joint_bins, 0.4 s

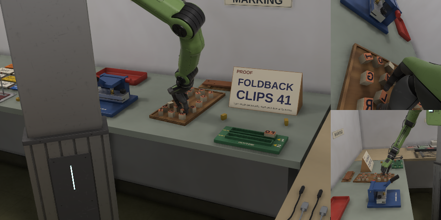R joints -49 47 89 0 24, 191 -448 35, 8 -25 -97, 96 29 0, 16, tips 15 25 124, 15 69 125, 7 44 75, -10 41 66. Torso joints 889. Base. Camera -1525 -90 813, 90 -15 -41, -19 -98 -6

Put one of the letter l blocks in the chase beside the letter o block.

128 128 128 128 127 28 128 131 128 128 125 128 128 128 128 128 128 128 128 128 128 128
